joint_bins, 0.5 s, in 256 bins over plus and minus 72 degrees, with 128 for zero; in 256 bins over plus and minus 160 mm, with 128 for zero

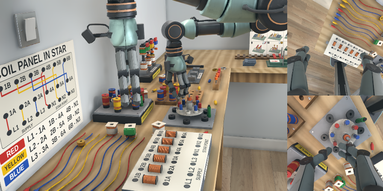R joints -4 17 94 19 -93 -118, 388 -324 896, -5 4 -100, -48 87 5, 15, tips 0 -17 145, 12 16 146, -12 15 146. L joints 39 -14 69 -11 -109 95, 599 129 1081, 0 0 -100, 0 -100 0, 126, tips 0 75 145, 12 -74 147, -12 -74 147. Torso joints 915. Base. Camera 639 792 1288, -10 -94 -32, -99 13 -5

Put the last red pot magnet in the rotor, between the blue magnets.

106 160 133 157 150 159 32 128 128 128 128 128 128 128 128 128 128 128 128 128 128 128 255 128 128 128 128 128 128 128 128 128 128 128 128 128
